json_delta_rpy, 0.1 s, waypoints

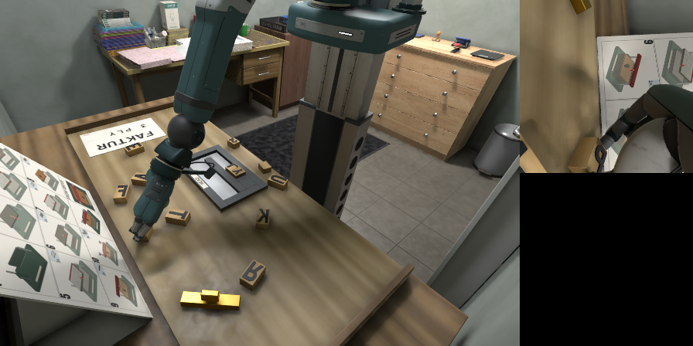R 740 15 37, 24 -37 -89, 84 54 1, 18, tips 15 23 124, 15 68 125, 7 44 67. Camera 894 470 534, -60 -51 -62, -67 74 4

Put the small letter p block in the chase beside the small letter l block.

{"arm": {"position": {"x": 0.1, "y": 0.0, "z": -0.2}, "rotation": {"roll": 4.1, "pitch": 2.8, "yaw": -4.9}, "grip": 0.03, "thumb": {"thumb_x": 0.3, "thumb_y": 8.3, "thumb_z": -1.7}, "index": {"index_x": 0.9, "index_y": -7.7, "index_z": -1.7}, "middle": {"middle_x": 0.0, "middle_y": 0.0, "middle_z": -1.7}}}
